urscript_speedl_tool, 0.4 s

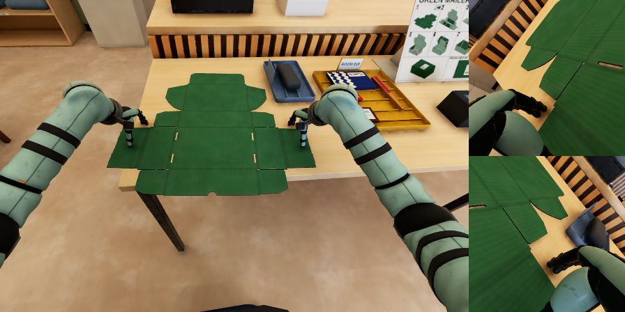R 212 480 463, 2 100 -5, -19 6 98, 81, tips 13 -10 103, 18 89 104, 3 91 105. L -281 480 452, -1 100 -5, -15 -5 -99, 81, tips 13 10 103, 18 -89 104, 3 -91 105. Base. Head -8 39. Camera 1274, 2 79 61, 100 -3 0

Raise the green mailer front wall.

speedl(in_tool([0.012, -0.071, 0.007, 0.00, 0.00, -0.07]), a=5) # right
rq_move(0) # right
set_thumb([0.000, 0.000, 0.000]) # right
set_index([0.000, 0.000, 0.000]) # right
set_middle([0.000, -0.003, 0.000]) # right
speedl(in_tool([0.020, 0.103, 0.008, 0.00, 0.00, -0.07]), a=5) # left
rq_move(0) # left
set_thumb([0.000, 0.000, 0.000]) # left
set_index([0.000, 0.000, 0.000]) # left
set_middle([-0.001, 0.003, 0.000]) # left
set_base([0.000, 0.000, 0.000])
set_head([0.00, 0.00])
